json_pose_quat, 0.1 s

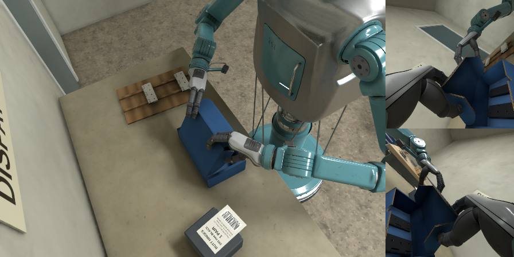R 452 -8 148, 52 43 -74, 39 65 65, 51, tips 15 13 124, 21 80 125, 4 80 126. L 452 159 147, 53 -43 -74, -37 66 -65, 51, tips 15 -14 124, 21 -80 125, 4 -79 125. Base. Camera 654 541 902, -19 -54 -82, -89 45 -9
{"right": {"position": [0.452, -0.008, 0.148], "rotation": [0.194, 0.285, 0.888, 0.305], "gripper": 0.051, "thumb": [0.015, 0.013, 0.124], "index": [0.021, 0.080, 0.125], "middle": [0.004, 0.080, 0.126]}, "left": {"position": [0.452, 0.159, 0.147], "rotation": [0.200, -0.278, 0.889, -0.304], "gripper": 0.051, "thumb": [0.015, -0.014, 0.124], "index": [0.021, -0.080, 0.125], "middle": [0.004, -0.079, 0.125]}, "base": [0.000, 0.000, 0.000]}

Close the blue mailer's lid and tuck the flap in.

{"right": {"position": [0.441, -0.006, 0.138], "rotation": [0.242, 0.237, 0.898, 0.281], "gripper": 0.050, "thumb": [0.017, 0.014, 0.125], "index": [0.021, 0.079, 0.125]}, "left": {"position": [0.441, 0.158, 0.137], "rotation": [0.242, -0.232, 0.900, -0.278], "gripper": 0.050, "thumb": [0.016, -0.015, 0.124], "index": [0.021, -0.078, 0.125]}}
